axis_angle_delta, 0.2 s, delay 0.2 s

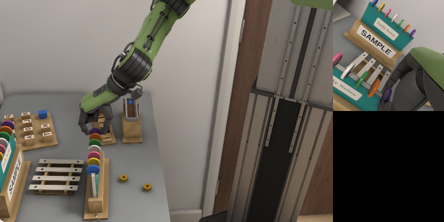R 344 -474 144, 0 -4 -100, 52 -86 3, 16, tips 15 26 124, 15 69 125, 6 44 68, -10 40 60. Base. Camera 1094 18 787, -78 -30 -54, -38 92 5

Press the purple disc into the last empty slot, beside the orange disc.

position: -0.1 0.1 0.9; rotation: -0.97 0.21 -0.08 0.3; gripper: 2.6; thumb: 0.0 -1.0 0.0; index: 0.0 0.9 0.0; middle: 0.0 0.0 0.2; ring: 0.0 0.0 0.2
